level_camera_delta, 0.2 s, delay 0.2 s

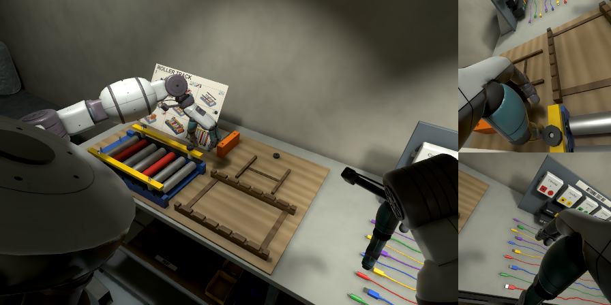R 342 476 377, 0 100 0, 72 0 70, 119, tips 21 -14 152, 30 130 154, 6 130 155. L -66 670 958, -1 100 -1, -97 0 23, 36, tips 18 -29 153, 30 -86 154, 6 -85 154. Base. Camera 795, 3 59 81, 100 -6 0

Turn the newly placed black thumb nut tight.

R499499499500500500500t500500500 L472500468500500500498t504498500i500500500 B500500500
